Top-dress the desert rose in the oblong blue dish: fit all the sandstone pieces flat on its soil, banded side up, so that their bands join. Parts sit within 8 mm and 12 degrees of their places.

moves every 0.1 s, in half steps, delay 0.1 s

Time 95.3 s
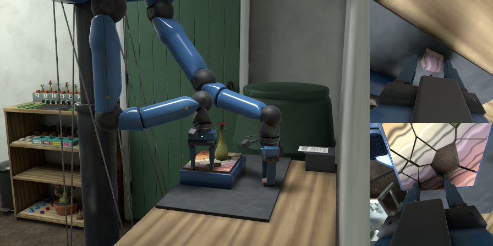C512 R511617618500600500598500480057e432568608 L570630617500600500503500400062e515546670

R498500501
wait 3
R500500500500500500510 L500500500500500500460
R500500500500500500506 L500500500500500500460
L500498500500500500460
hold
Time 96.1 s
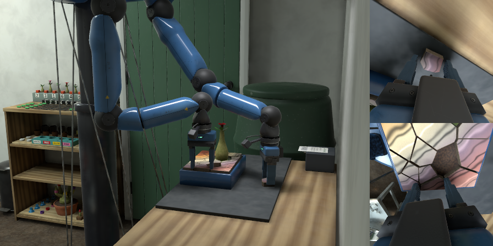C512 R511617618500600500598500480061e432568608 L570630617500600500503500400062e515545669

L498500501500500500460
L498500501500500500490
R498496496 L496496500500500500490
R496492491 L488488503500498500490
R491486478 L473472503500496500500
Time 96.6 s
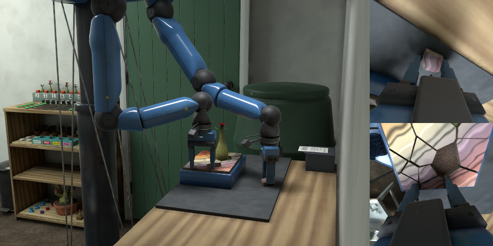C512 R511617618500600500598500480063e432568608 L570630617500600500503500400049e515546670

R483476461 L449452507500492500500
R479470446 L431436508500488500500
R473470427 L413426509500486500500
R469474413 L395422508500482500500
R470484415 L386440514501480502500
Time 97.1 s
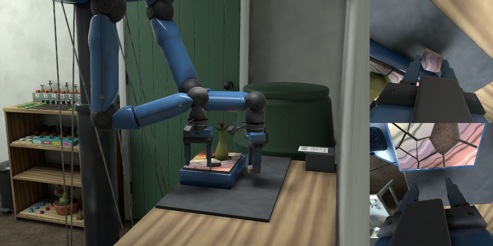C512 R507611605501600500598500480063e428568609 L555615619501600499512499401049e501557679

R475494426 L385464521501480502500
R483498451 L399498528501482502500
R492500475 L418526533501486502500
R496500491 L446530527501490502500
R499500498 L473520518
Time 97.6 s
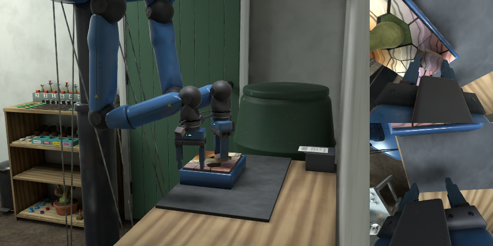C512 R501608588501600500598500480063e426568612 L526609625500600500529500404049e484565692

L490510507500498500500
hold
hold
hold
L501504502
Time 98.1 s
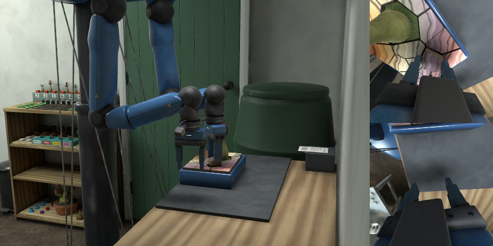C512 R501609588500600500598500480063e426568612 L523612627500600500531500405049e481566695

L501510502
L498514501
L500516500
L500516500
L500512500
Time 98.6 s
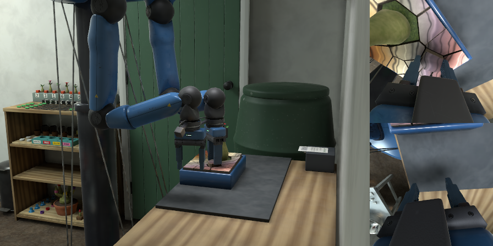C512 R501609588500600500598500480063e426568612 L523615628500600500531500405049e481566695

L500506500
hold
L498500501
hold
L500500500500500500510
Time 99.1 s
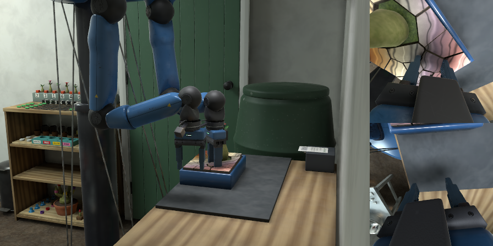C512 R501609588500600500598500480063e426568612 L523617628500600500531500405049e481566695

L500500500500500500506
L500498500
hold
hold
L505494496
